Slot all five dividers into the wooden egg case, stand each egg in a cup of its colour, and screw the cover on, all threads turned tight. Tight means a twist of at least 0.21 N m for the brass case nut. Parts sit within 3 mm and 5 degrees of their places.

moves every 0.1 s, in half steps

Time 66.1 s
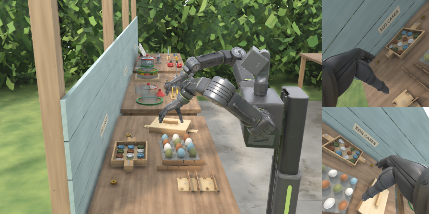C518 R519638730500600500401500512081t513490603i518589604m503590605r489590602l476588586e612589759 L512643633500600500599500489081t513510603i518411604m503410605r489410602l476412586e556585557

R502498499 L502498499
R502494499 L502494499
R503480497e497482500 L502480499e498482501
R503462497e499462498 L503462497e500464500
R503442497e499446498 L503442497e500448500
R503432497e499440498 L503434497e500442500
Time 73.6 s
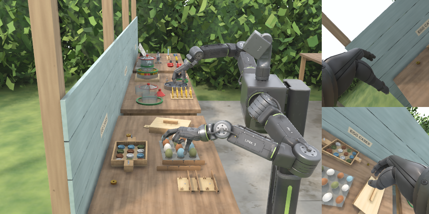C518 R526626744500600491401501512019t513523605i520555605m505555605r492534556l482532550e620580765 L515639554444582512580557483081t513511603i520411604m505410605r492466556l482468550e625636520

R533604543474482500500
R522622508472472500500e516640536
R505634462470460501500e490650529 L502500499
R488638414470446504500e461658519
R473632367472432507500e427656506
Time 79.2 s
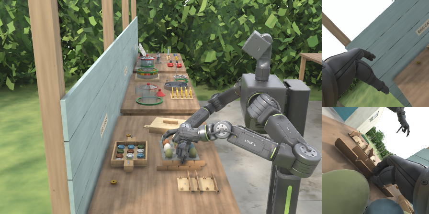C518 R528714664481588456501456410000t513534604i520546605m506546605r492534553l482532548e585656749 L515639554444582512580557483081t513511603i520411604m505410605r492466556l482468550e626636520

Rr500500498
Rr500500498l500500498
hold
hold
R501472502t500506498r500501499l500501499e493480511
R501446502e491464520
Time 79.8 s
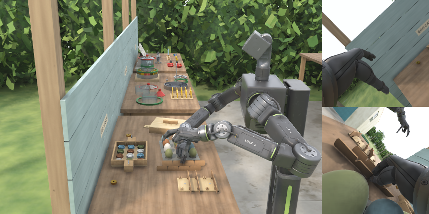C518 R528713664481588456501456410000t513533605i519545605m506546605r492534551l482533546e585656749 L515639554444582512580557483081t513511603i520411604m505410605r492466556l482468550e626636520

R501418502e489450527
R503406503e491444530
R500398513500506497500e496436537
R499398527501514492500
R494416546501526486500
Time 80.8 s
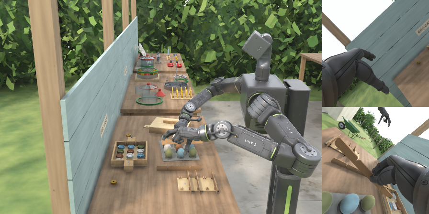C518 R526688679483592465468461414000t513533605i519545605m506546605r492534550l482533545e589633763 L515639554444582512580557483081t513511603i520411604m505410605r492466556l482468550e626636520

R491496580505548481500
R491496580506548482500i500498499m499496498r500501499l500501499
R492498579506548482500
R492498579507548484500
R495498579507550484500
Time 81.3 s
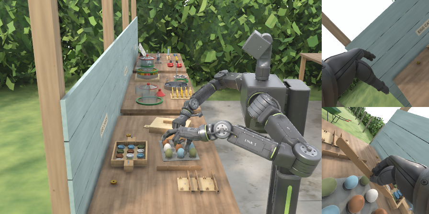C518 R524687695485595474438470427000t513534605i520546605m505545605r492535549l482534545e596624768 L515639554444582512580557483081t513511603i520411604m505410605r492466556l482468550e626636520

R496496581506550485500
R498496579507552486500
R499496581508552488500
R501498580508552488500
R501498580510552490500
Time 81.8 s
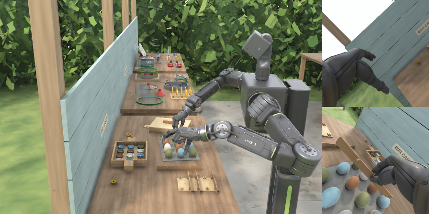C518 R523687711487598484415481452000t513534605i520546605m505545605r492535549l482534545e604622770 L515639554444582512580557483081t513511603i520411604m505410605r492466556l482468550e626636520

R504496580508552491500
R505496579509552492500
R508496579509552492500
R508498579509550492500
R511498579509550495500
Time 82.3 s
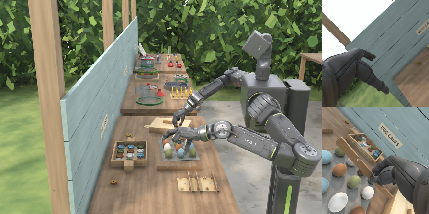C518 R524687726489599494402488483000t513534605i520546605m505545605r492535549l482534545e611620772 L515639554444582512580557483081t513511603i520411604m505410605r492466556l482468550e626636520

R511498579509550495500
R514496579510552497500
R515496578510552497500
R517498577512552498500
R518498578510552500500
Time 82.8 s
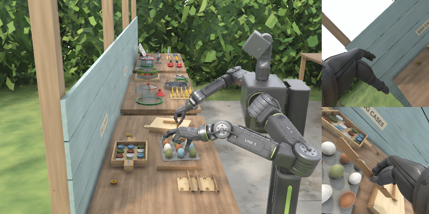C518 R526687741491600502401491513000t513534605i520546605m505545605r492535549l482534545e615619772 L515639554444582512580557483081t513511603i520411604m505410605r492466556l482468550e626636520

R520498577511552501500
R522498577511550501500
R522498577513550503500
R524498576513550503500
R520496572511548504500
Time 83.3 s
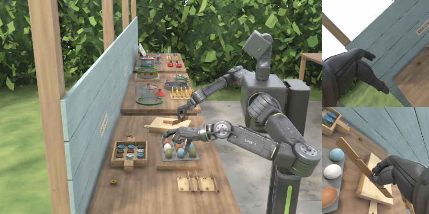C518 R530687758493599513413488548000t513534605i520546605m505545605r492535549l482534545e617618772 L515639554444582512580557483081t513511603i520411604m505410605r492466556l482468550e626636520

R518498563511542504500
R514498543507528502500
R509498524504516502500
hold
hold
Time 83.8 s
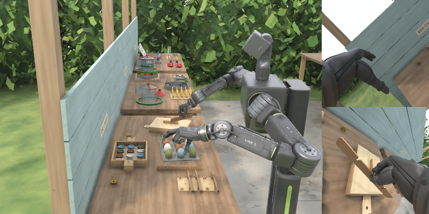C518 R533686766495598518424484563000t513534605i520546605m505545605r492535549l482534545e618618772 L515639554444582512580557483081t513511603i520411604m505410605r492466556l482468550e626636520

hold
R503500500502500499500
hold
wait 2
R502498499 B500498506
B500494515
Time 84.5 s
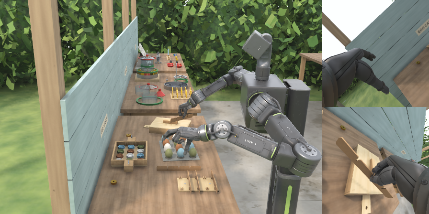C518 R532686766495598519424484563000t513534605i520546605m505545605r492535549l482534545e617618772 L515639554444582512580557484081t513511603i520411604m505410605r492466556l482468550e626636520

B499490527
B499487537
B499483547
B500480555
B500477563
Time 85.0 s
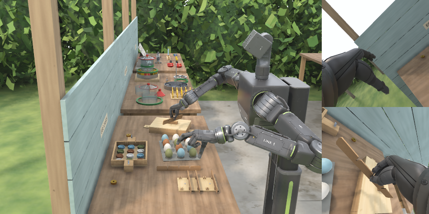C518 R516686758492598518416484551000t513534605i520546605m505545605r492535549l482534545e598618776 L531639545443582503582557496081t513511603i520411604m505410605r492466556l482468550e645636528

B500475570
B500473575
B500472578
B500471579
B499471579
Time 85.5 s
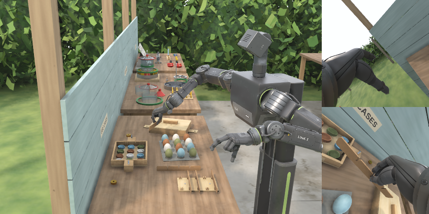C518 R489686736488598515405484526000t513534605i520546605m505545605r492535549l482534545e563618777 L562639536444582487580557518081t513511603i520411604m505410605r492466556l482468550e677636551

B499472578
B500473576
B500474571
B500476565
B500479557
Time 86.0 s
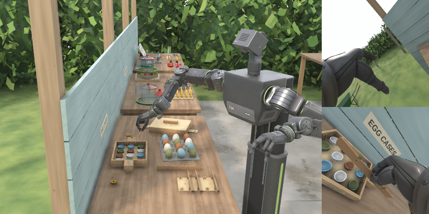C518 R469686708484598511401484499000t513534605i520546605m505545605r492535549l482534545e529618767 L594639535450582472572557539081t513511603i520411604m505410605r492466556l482468550e700636581

B500482549
B499486539
Rt500506498m500497499 B499490529
B499494518
B500497508
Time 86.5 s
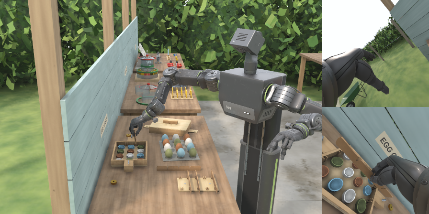C518 R462687693483598509402484486000t513534605i520546605m505546606r492535549l482534545e514618760 L609639538454582466566557549081t513511603i520411604m505410605r492466556l482468550e708636598

hold
hold
hold
hold
hold
R476506499
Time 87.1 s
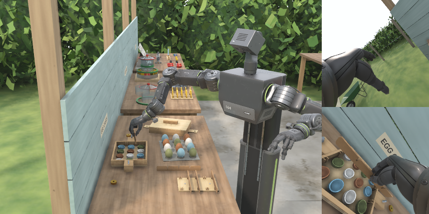C518 R462686692483598509402484485000t513534605i520546605m506546606r492535549l482534545e514618760 L609639538454582466566557549081t513511603i520411604m505410605r492466556l482468550e708636598

R451516497
R431540495
R425560494
R442572496498500501500
R465568498
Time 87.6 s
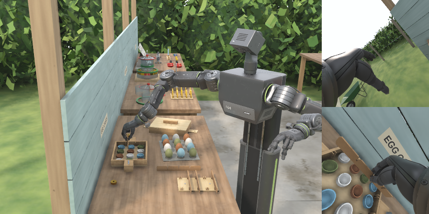C518 R451694691483598509402485485000t513534605i520546605m506546606r492535549l482534545e510623754 L609639538454582466566557549081t513511603i520411604m505410605r492466556l482468550e708636598

R484548500
R496526501
hold
hold
hold
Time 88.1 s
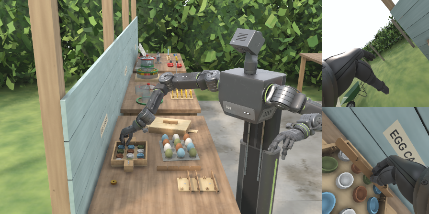C518 R449701691483598508402484485000t513534605i520546605m506546606r492535549l482534545e509625751 L609639538454582466566557549081t513511603i520411604m505410605r492466556l482468550e708636599

hold
hold
hold
R502498499
hold
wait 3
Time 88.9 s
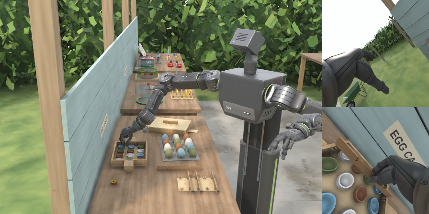C518 R448701691483598508402484486000t513534605i520546605m506546606r492535549l482534545e509625751 L609639538454582466566557549081t513511603i520411604m505410605r492466556l482468550e708636598

R503500497505504493500
R503502495511508488500
R504504492513510487500
R502506493512508490500
R502508496508506494500
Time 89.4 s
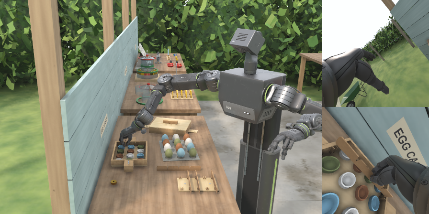C518 R449702690489598515401491489000t513534605i520546605m506546606r492535549l482534545e507627748 L609639538454582466566557549081t513511603i520411604m505410605r492466556l482468550e708636598

R502508499
R501512502
R501518502
R501526502
R501530502
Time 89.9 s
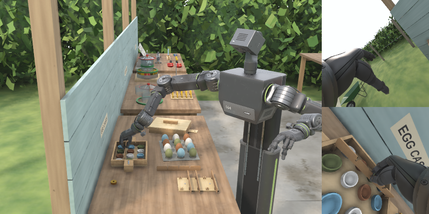C518 R449705690490598516401492490000t513534604i520546605m506546606r492535549l482534545e506628746 L609639538454582466566557549081t513511603i520411604m505410605r492466556l482468550e708636599

R503534503
R503534503
R503526503
hold
hold
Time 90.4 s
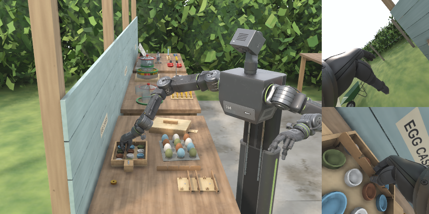C518 R449709690490598516401492490000t512534604i520546605m506546606r492535549l482534545e506630744 L609639538454582466566557549081t513511603i520411604m505410605r492466556l482468550e708636599

hold
hold
R498500501
R498496501
R497492500
R497490500500502500500
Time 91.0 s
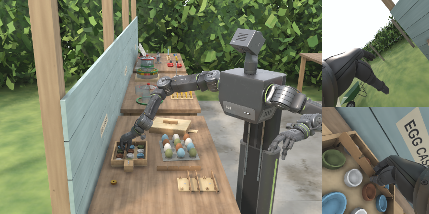C518 R449709690491598516401492490000t512534604i520546605m506546606r492535549l482534545e506630744 L609639538454582466566557549081t513511603i520411604m505410605r492466556l482468550e708636598

hold
hold
hold
Rt501506498m499496498
hold
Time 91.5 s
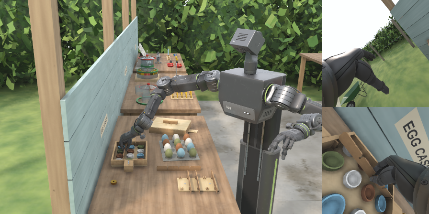C518 R448708690491598517401492491000t512534604i520546605m505546606r492535549l482534545e506630744 L609639538454582466566557549081t513511603i520411604m505410605r492466556l482468550e708636599

hold
R503502500504500499500
R503506500507500499500
R502510499510500500500
R502512499513498500500
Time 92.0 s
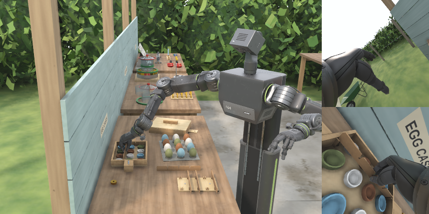C518 R449709690491598520401493491000t512534604i520546605m505546606r492535549l482534545e505631743 L609639538454582466566557549081t513511603i520411604m505410605r492466556l482468550e708636598

R502514499513498500500
R500512500513500500500
R500512500513500500500e492504478
R502512499511500501500
R500508500508500501500
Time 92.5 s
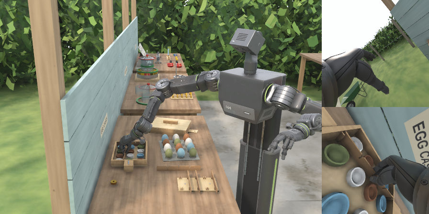C518 R448712690491595528401494490000t512534604i520546605m505546606r492535549l482534545e504632739 L609639538454582466566557549081t513511603i520411604m505410605r492466556l482468550e708636599

R502504499
hold
hold
R501498502t500505498i499498499m500497498
Rt500502500i500499500m500499500
R500496500t500499500i500501500m500501500
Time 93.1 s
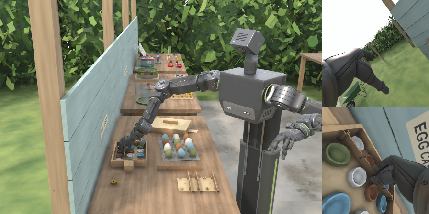C518 R448713689491595530401494490000t512534604i520547605m505546605r492535549l482534545e504633738 L609639538454582466566557549081t513511603i520411604m505410605r492466556l482468550e708635599

R502494499
R502492499t500499500i500501500m500501500
R503490497t500498500i500502500m500502500
R502488496t500495500i500505500m500505500
R500482497t500494500i500505500m500506500r500500502l500499502
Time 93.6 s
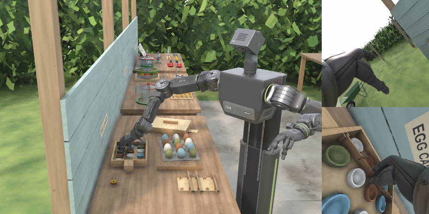C518 R449711689491595530401494490006t512531605i520549605m505549606r492535549l482534545e504632738 L609639538454582466566557549081t513511603i520411604m505410605r492466556l482468550e708635599

R502464499r500500503l500499503
R503444500500498500500l500500503
R512422495500494497500t501499500l500500502
R524412488498486494500t501499500i500501500r500500502
R542422478497476490500l500500501
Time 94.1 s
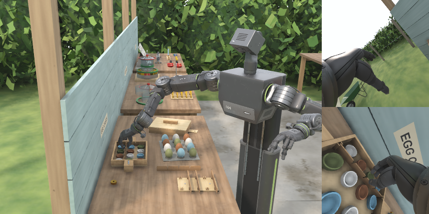C518 R449702688491595529401494488014t512526605i520553605m505553606r492535552l482534548e504628742 L609639538454582466566557549081t513511603i520411604m505410605r492466556l482468550e708635599

R558440470495464488500t500499500l500500501
R570464463496458485500r500499501
R577482458494454484500r500499502l501499501
R578492456494452484500l501499501
R580498455493452485500t500499500m500501500
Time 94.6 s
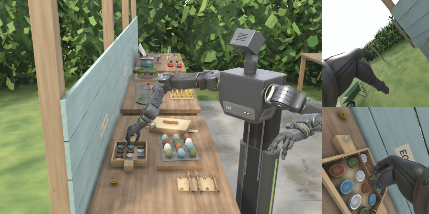C518 R462693680493597524408503461016t513525605i520554605m505553606r492534555l482533550e507624748 L609639538454582466566557549081t513511603i520411604m505410605r492466556l482468550e708635599

R581498457493452485500
R581498457491452486500i500501500
R579498458493452488500
R578498456493452488500
R578500456493450488500
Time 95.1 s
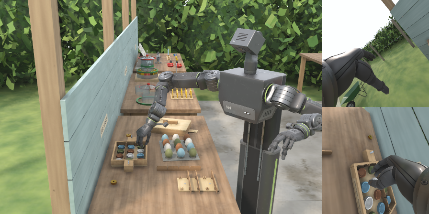C518 R476693672494598518424507436017t513524605i520554605m505554606r492534556l482533550e508623750 L609639538454582466566557549081t513511603i520411604m505410605r492466556l482468550e708635599

R578500456493450488500e496494495
R579500458491450489500
R579498458491452489500t500499500m500501500
R579498458491452489500
R579498458491452492500i500501500
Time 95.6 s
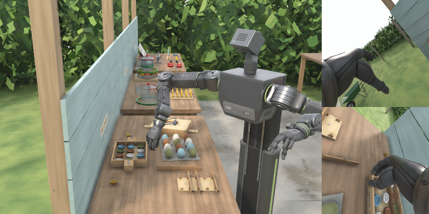C518 R493693662496599511452508412018t512524605i520555605m505555606r492534556l482533550e507623749 L609639538454582466566557549081t513511603i520411604m505410605r492466556l482468550e708636598

R578498456491450492500
R579500458491450492500
R579502458491450492500
R578508459491452495500
R575526459491454495500
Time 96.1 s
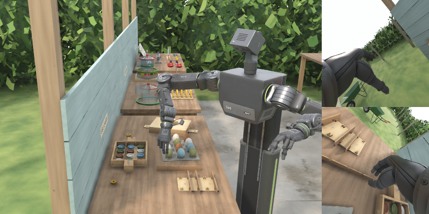C518 R508693653498600504484504401019t512523605i520555605m505555606r492534556l482533550e505625745 L609639538454582466566557549081t513511603i520411604m505410605r492466556l482468550e708636598

R567548465492458496500
R549560475493470498500
R531562485496480498500
R516546494
hold
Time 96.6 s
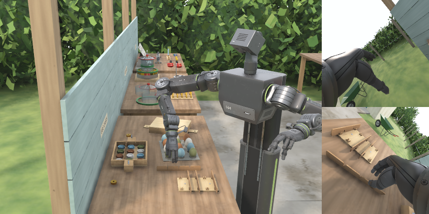C518 R517703648500600501505501400019t512523605i520556605m505555606r492534556l482533550e503631739 L609639538454582466566557549081t513511603i520411604m505410605r492466556l482468550e708636598

hold
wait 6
R500500503
hold
hold
R503516503
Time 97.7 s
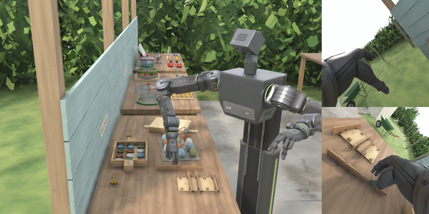C518 R517705648500600500505500400019t512523605i520556605m505555606r492534556l482533550e503632738 L609639538454582466566557549081t513511603i520411604m505410605r492466556l482468550e708636598

R504532505499502498500t500503500i500497500m500496500
R505544506t500506500i500494500m500494500
R504544505m500494500
R503532503498500501500t500505500i500494500m500494499
R503518500t500505500i500494500m500494499
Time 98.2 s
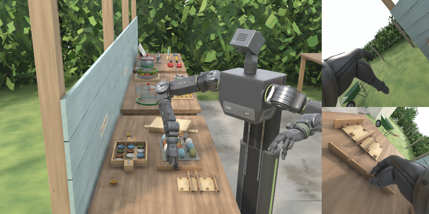C518 R518712648500600500504500400006t513530605i520549606m505548605r492534556l482533550e504635737 L609639538454582466566557549081t513511603i520411604m505410605r492466556l482468550e708636598

Rt500505500i500494500m500494500
Rt500505500i500494500m500495500
Rt500502499i499498499m500499499
Rt501507497i499497498m500498498r500500498l500500499
Rl500500498
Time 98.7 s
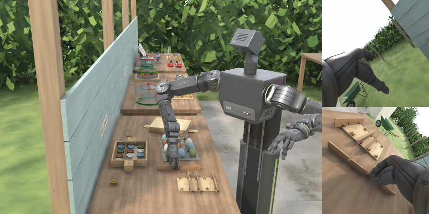C518 R518713648500600499504499400000t513532604i520545605m505545605r492534555l482533549e504636737 L609639538454582466566557549081t513511603i520411604m505410605r492466556l482468550e708636598

Rt501508498i499496499m500497499r500500497
Rl500500498
hold
Rm500496498r500500498l500501498
hold
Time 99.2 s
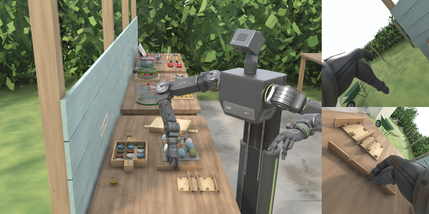C518 R518713648500600499504499400000t513533605i520544606m505545605r492534552l482533546e504636737 L609639538454582466566557549081t513511603i520411604m505410605r492466556l482468550e708636598

R500496503
R500476503r499501498l500501499e496482501
R501450502
R501424502
R500410503500502500500
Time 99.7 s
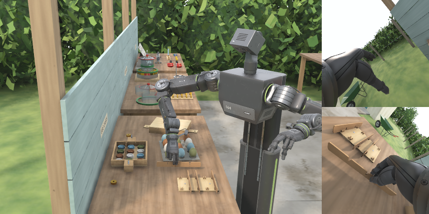C518 R518705648500600499504499400000t513533605i520544606m506544605r491535550l482534545e504632738 L609639538454582466566557549081t513511603i520411604m505410605r492466556l482468550e708636599

R488404507500508500500
R476406512500516500500
R456426518500528500500
R439450524500538500500
R430474529500546500500
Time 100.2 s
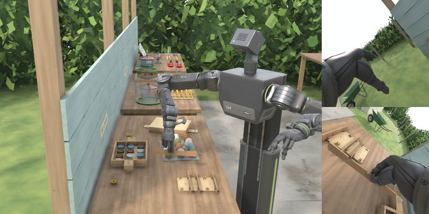C518 R511690651500600500489500401000t513533605i520544606m506544605r491535550l482535545e505625745 L609639538454582466566557549081t513511603i520411604m505410605r492466556l482468550e708636599

R426488533500548500500
R426494535500550500500
R427498537500550500500
R429498540500552503500
R431498542500550503500
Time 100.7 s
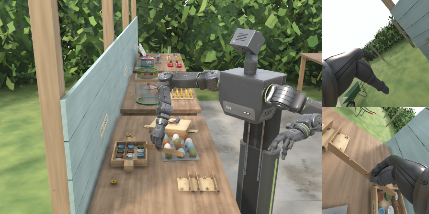C518 R496689658500600500456500410000t513533605i520544606m506544605r491535550l482535545e508623750 L609639538454582466566557549081t513511603i520411604m505410605r492466556l482468550e708636598

R433500545500550503500
R434500546500550500500
R437500549500552500500
R440498552498550501500
R439498555500550503500
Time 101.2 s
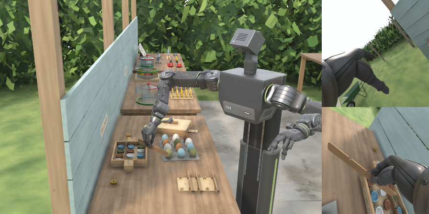C518 R483690667499600500428499430000t513533605i520544606m506544605r491535550l482535545e510622754 L609639538454582466566557549081t513511603i520411604m505410605r492466556l482468550e708636598

R443498557500550503500
R445498559501550502500
R447498562500552500500
R448498563498550501500
R451500566500550503500i500497499
